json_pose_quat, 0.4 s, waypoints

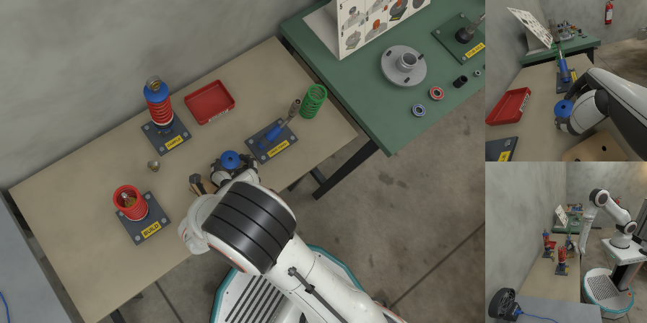R 500 -240 19, 55 -48 -68, -66 -75 0, 30, tips 22 31 176, 22 104 178, 9 62 94, -14 58 84, -30 57 76. Camera 343 91 1092, 11 -31 -94, -82 -56 9
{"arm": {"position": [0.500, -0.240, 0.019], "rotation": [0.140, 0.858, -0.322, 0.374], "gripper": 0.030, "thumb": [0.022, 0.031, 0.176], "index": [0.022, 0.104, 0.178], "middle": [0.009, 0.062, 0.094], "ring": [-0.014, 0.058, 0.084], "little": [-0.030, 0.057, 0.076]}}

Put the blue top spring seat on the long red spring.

{"arm": {"position": [0.507, -0.222, 0.084], "rotation": [0.127, 0.869, -0.295, 0.378], "gripper": 0.015, "thumb": [0.023, 0.048, 0.173], "index": [0.023, 0.086, 0.174], "middle": [0.009, 0.063, 0.090], "ring": [-0.014, 0.060, 0.080], "little": [-0.030, 0.058, 0.073]}}
